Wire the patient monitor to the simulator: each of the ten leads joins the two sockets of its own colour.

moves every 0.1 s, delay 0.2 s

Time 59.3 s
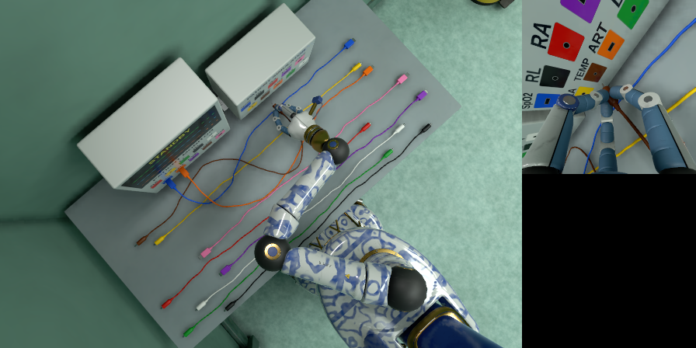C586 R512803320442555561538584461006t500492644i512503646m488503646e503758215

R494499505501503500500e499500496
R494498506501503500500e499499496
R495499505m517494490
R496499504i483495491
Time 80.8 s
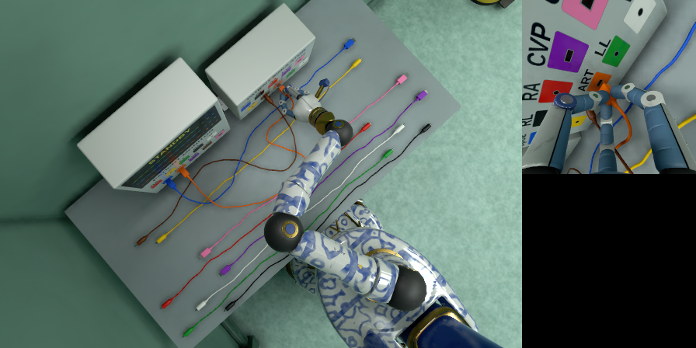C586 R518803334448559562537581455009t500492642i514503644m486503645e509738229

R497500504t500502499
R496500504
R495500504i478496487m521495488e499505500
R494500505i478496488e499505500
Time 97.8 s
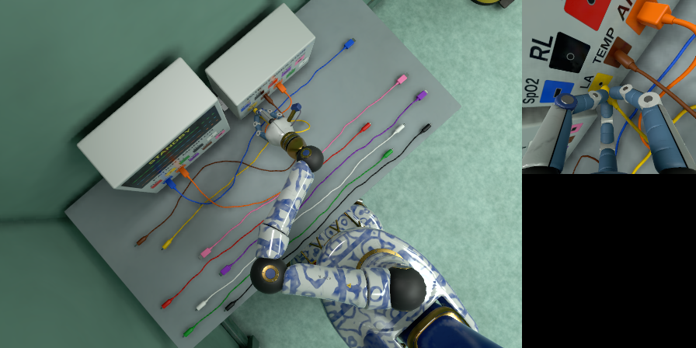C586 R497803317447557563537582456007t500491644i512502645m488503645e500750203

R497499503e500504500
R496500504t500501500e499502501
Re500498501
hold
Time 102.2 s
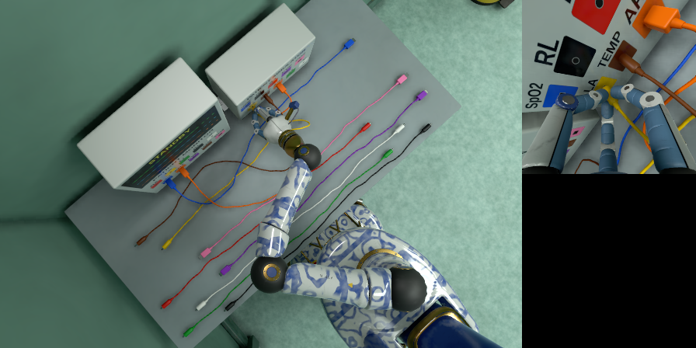C586 R496802318448557564537582457009t500490645i513503645m487505645e501747204

Rt500498500
Ri501501500
R501500500500500501500i500501500m501500500
R503501497501500502500t500498500i500502500m500501500
R506502495502500503500t500497501i500502501m501502501
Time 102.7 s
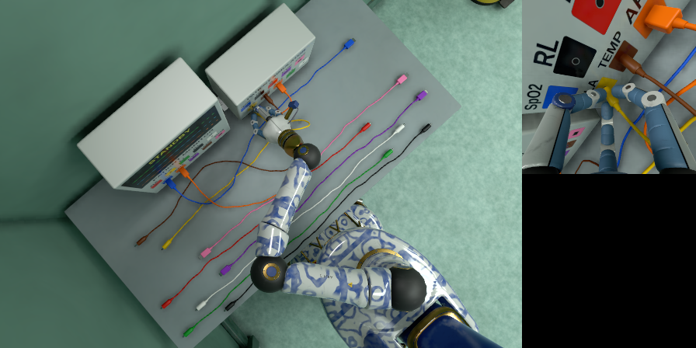C586 R495802318448557564537582457014t500488645i515504645m485506645e501747204

R506504493502499503500t500497501i500502501m500502501
R505506494502499503500t500500502i498502501m502501501
R504507495502500503500t500502501i496500500m504499500
R504507496502500502500t500504500i496499500
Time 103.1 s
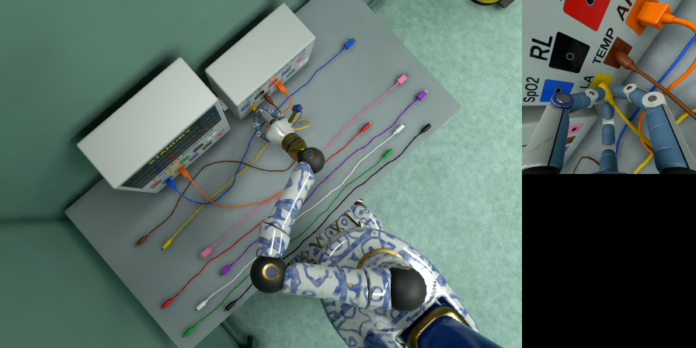C586 R498803316445553565534585459016t500485646i515507646m485507646e501749203

R503505498t500499500i496498500m504498500e500511498
R501503499i496498500m504498500e500507499
R499501500t500500499i496498500m504498500
R499499501i496498500m504498500
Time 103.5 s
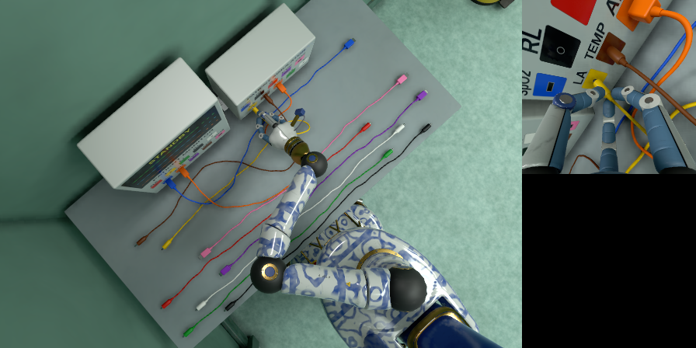C586 R499806315444550566532587461011t500484647i511506646m489506646e500752202

R498496502t500506498i494497497m506497497
R498496503t500508497i491495495m509495495
R497497503t500509496i490494493m510494493
R497498504t500508496i489493493m511493493
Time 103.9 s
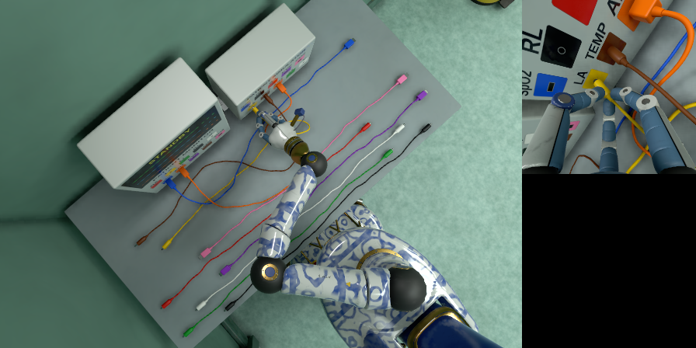C586 R499805315444550566532586461008t500486646i509506647m491505647e500752202

R496499505t500508497i488492493m512493493
R495499505t500509496i487492492m512492492
R493500506t500509496i486491491m513491492
R492500507t500509496i485490491m514490491
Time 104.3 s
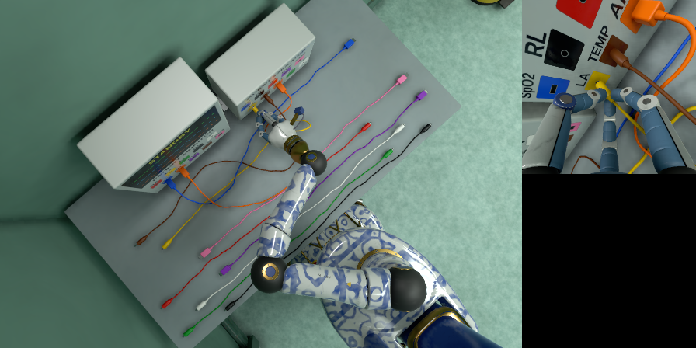C586 R498804316444550566532586461006t500488645i509506647m492506646e500752203

R492500508t500509495i484489489m515489490
R491500509i483487488m516487489
Rt500509495i482486487m517486488
Ri481485487m518485488
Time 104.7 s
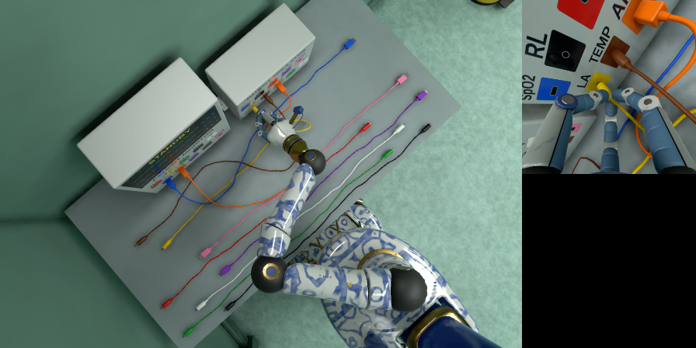C586 R498804316444551566532586461006t500491644i509509647m492509646e501751203

Rt500510495i480484486m519484487
Ri479484485m520484486
R492500507500500502500t500511494i478483484m521483485
R491499507497500505500t500512494i477482483m522483484
R491498507495500508500t500512493i476482482m522482483
R491497507493499510500t500513492i475481481m523481482
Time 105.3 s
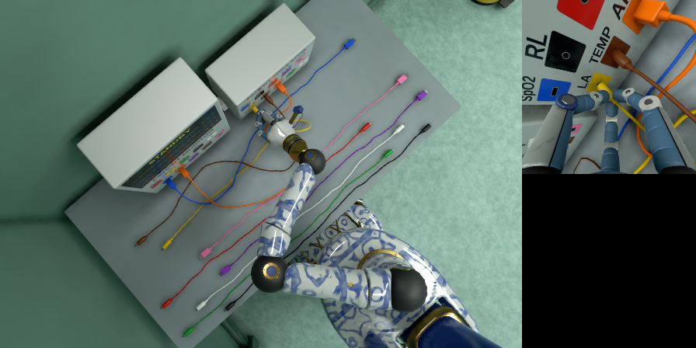C586 R497804317444551566531586460006t500492643i509509646m493509646e501751204

R490497506494499509500t500513492i474481480m524481481
R491497506500500502500
R492499505505500495500
R491501505508499492500
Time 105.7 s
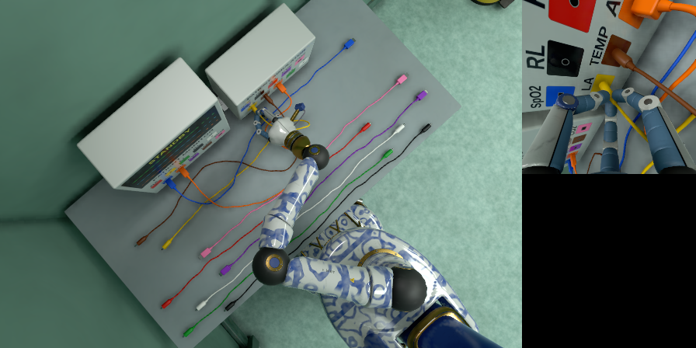C586 R496803317439550561522585452004t500493643i509508646m493508646e502746209

R490501505508499492500
R490502505508499492500
R490502505509499491500
R489502506509500491500
